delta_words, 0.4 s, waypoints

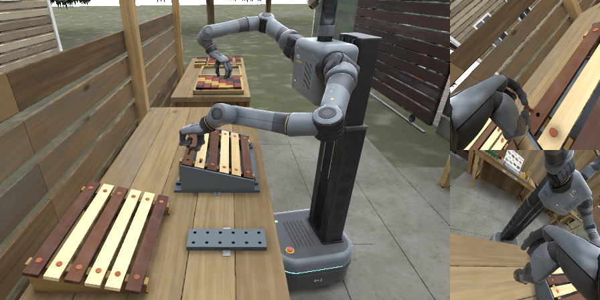R -16 411 1681, 0 100 -1, 87 -1 -49, 43, tips 17 17 124, 26 77 125, 6 76 125, -15 77 121. L -147 542 1034, -24 97 0, 90 22 -37, 1, tips 17 -32 108, 25 -56 108, 6 -44 66, -13 -42 59. Base. Camera 702, 0 47 88, 100 1 0

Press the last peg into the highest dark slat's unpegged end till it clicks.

R right 1 near 1t500500500i500500500r500500500 L left 3 down 9 away 1 tipaway 0 close 1t501498499i500503498m500499501r500500501 B500500500
